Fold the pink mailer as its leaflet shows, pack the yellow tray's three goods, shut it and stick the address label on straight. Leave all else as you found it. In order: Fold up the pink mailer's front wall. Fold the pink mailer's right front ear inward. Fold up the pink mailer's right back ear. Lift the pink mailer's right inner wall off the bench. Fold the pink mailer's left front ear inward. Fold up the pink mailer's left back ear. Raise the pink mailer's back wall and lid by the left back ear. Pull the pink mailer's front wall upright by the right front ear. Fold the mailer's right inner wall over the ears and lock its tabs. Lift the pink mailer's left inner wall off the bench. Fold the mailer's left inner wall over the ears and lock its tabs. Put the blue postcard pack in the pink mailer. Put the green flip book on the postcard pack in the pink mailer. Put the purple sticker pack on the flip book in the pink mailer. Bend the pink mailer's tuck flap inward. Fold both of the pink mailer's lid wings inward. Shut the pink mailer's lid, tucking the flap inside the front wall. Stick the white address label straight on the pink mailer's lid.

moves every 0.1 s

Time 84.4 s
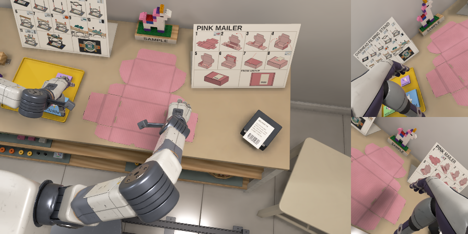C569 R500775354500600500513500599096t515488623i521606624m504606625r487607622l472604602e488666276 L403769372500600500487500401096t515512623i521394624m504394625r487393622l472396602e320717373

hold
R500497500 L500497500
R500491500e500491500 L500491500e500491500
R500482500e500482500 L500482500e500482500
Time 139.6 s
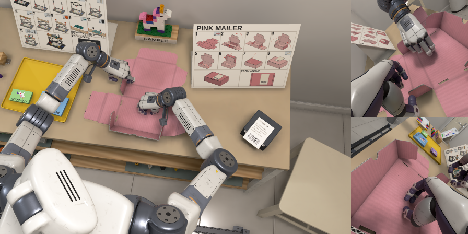C569 R473826382498600501403498522013t515536621i523563623m506566624r490541564l479539558e538766310 L444812412501600500401501517025t516481607i516426607m506456574r490459566l478460559e379766350

L495504506500501503500
hold
hold
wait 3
L501504504
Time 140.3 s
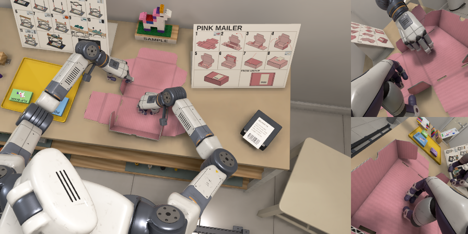C569 R473826382498600501403498522013t515536621i523563623m506566624r490541564l479539558e538766310 L443812412500600500401500517025t516481607i516426607m506456574r490459566l478460559e379765351

L501505504
hold
hold
hold
L502508503t501490500i501510500
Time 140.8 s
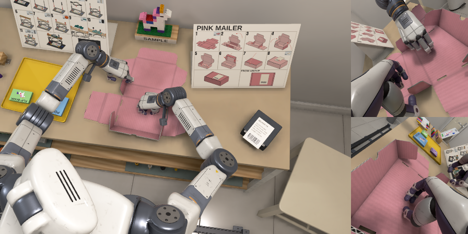C569 R473826382498600501403498522013t515536621i523563623m506566624r490541564l479539558e538766310 L443813412500600500401500517025t516481607i516426607m506456574r490459566l478460559e379765351

L503513503t501489500i501511500
L504515503i501507500
L503515504
L503515504500501500500t500501498i501504498m500500499r500500499l501500499
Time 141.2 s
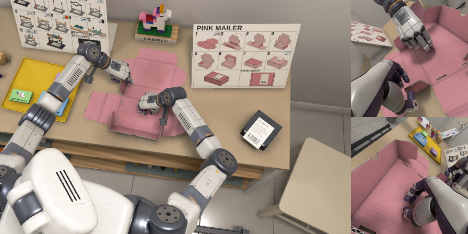C569 R473826382498600501403498522013t515536621i523563623m506566624r490541564l479539558e538766310 L444817412500600500401500517009t517470607i518435608m506456574r490459566l478460559e381766351

L503514504t500503500i500502500m500500501r500501500l501501500
L503510504t500499500
Lt500498500i500502500m500500501
Lt501490496i502510495m500500497r500500498l500499498
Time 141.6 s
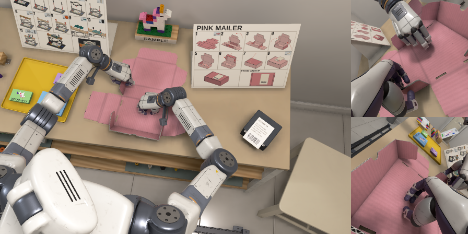C569 R473826382498600501403498522013t515536621i523563623m506566624r490541564l479539558e538766310 L445820413500600501402500518008t517470606i518437608m506456575r490460566l479461559e383766351

Lt500498499i500503499m500500499r500499500l500499500
Lt500501501i499497501l500500501
Li499494503m500500502r500500501
hold
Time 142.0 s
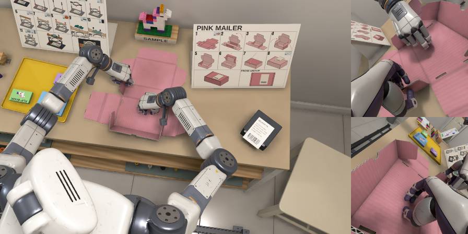C569 R473826382498600501403498522013t515536621i523563623m506566624r490541564l479539558e538766310 L445820413500600501402500518006t517468606i518438607m506456574r490460566l479461560e383766351

Lt500496501i500504501
hold
Lt500496500i500505500
Lt500502500i501505500
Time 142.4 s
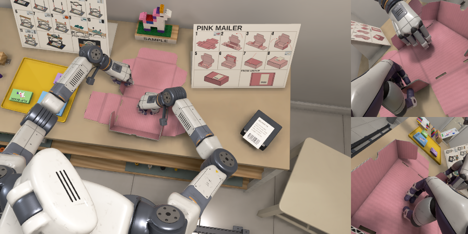C569 R473826382498600501403498522013t515536621i523563623m506566624r490541564l479539558e538766310 L444820413500600501402500518001t517465607i518442608m506456575r490460566l479461560e383766351

Li501505500
Li501505500
Lt500499499i500501499m500500499
Lt501493497i501505497m500500498r500500498l500500498
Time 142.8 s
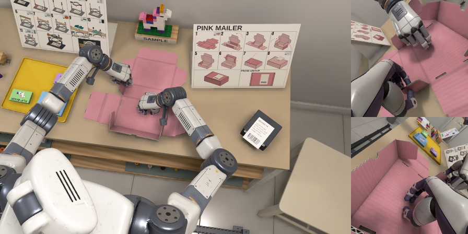C569 R473826382498600501403498522013t515536621i523563623m506566624r490541564l479539558e538766310 L444820413500600501402500518001t517467607i519447608m506456575r490460566l479461560e383766351

Lt500495500i500502500m500500499r499500500l501500500
Lt500499500i500501500r500500501
L501502502501500500500t500495498i500503498m500500499r500500499l500500499
L500500497507500498500t501490494i501508494m500500497r500500497l500500497
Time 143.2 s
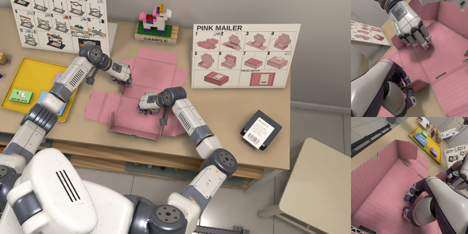C569 R473826382498600501403498522013t515536621i523563623m506566624r490541564l479539558e538766310 L445820413500600501402500518000t517465606i519449607m506456574r490460566l479461559e383766350

L499497491514500497500t502488493i502510493l501500497
L497497485518500496500m500500497r500500497l501499497
L496499481518500496500t502487493i501511493m500500497r500500497
L495502478516500496500m500500497l500500498
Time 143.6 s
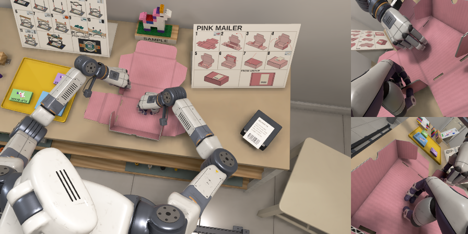C569 R473826382498600501403498522013t515536621i523563623m507566624r490541564l479539558e538766310 L444818408505597524402501518000t517464606i520449607m506455571r490460562l479460555e370774340

L494507475514500497500m500500497r500500497l500500498
L494512475511500497500m500500497l500500498
L494516475508500498500
L495519478506500499500m500500497r500499498l500499498
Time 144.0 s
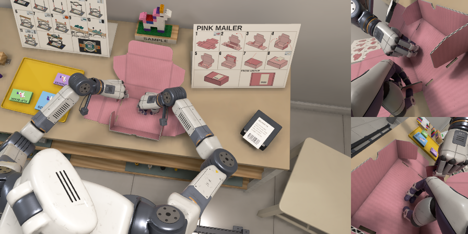C569 R473826382498600501403498522013t515536621i523563623m506566624r490541564l479539558e538766310 L442818399509591541402502518000t516464606i519450607m506454567r490460559l479460553e359780328

L495522481504500500500
L496522486
L497520492m500501498r500499499l500499499
L498515497
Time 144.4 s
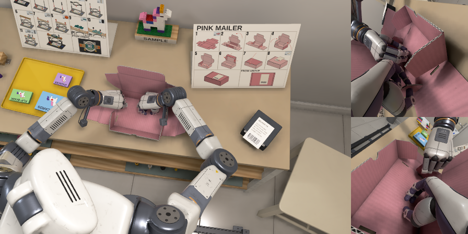C569 R473826382498600501403498522013t515536621i523563623m506566624r490541564l479539558e538766310 L441823392510589545402502518000t516464606i519450607m506453563r490459557l478459552e356783321

hold
Lr499499499
hold
hold
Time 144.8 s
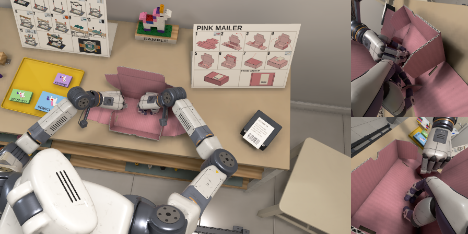C569 R473826382498600502403498522013t515536621i523563623m506566624r490541564l479539558e538766310 L440824392510588546402502518000t516464606i519450607m506454562r490458556l478459551e355783321

R505506496t500489503l500500501e506497498
R505490494498501498500t500488503i501507502m500504501r500499501
R503474494t500490502i501506501m500503501
R499461495t500495500m500502500r500500501
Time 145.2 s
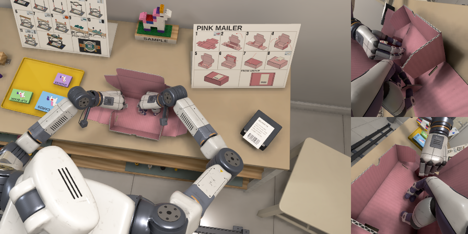C569 R474819380500600500403500523030t515525624i524570625m507570625r490540565l478539559e542763310 L441824392510589545402501518000t516464606i520450606m506454562r490458556l478459551e355783321

R499458495500501500500i500502500r500500501
R500461495501501500500i500501500
R506475488506501498500
R511489480512500497500
